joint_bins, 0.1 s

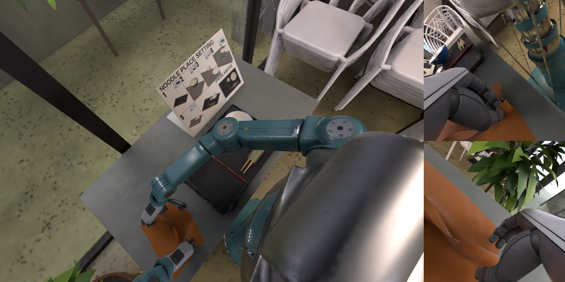R joints 70 -3 -91 61 69 -41 -4, 482 147 829, 0 1 -100, 35 94 1, 46, tips 15 16 125, 21 77 125, 4 77 126. L joints 60 63 -89 114 98 -48 -69, 312 203 819, 0 0 -100, 25 97 0, 0, tips 14 -45 122, 21 -58 125, 4 -56 124. Torso joints 325. Base. Camera 222 61 1681, 23 -33 -91, -89 -46 -6

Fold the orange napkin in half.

126 126 128 123 129 130 124 148 128 128 128 128 128 128 128 128 128 128 128 128 128 128 128 128 0 128 128 128 128 128 128 128 128 128 128 128 128 128
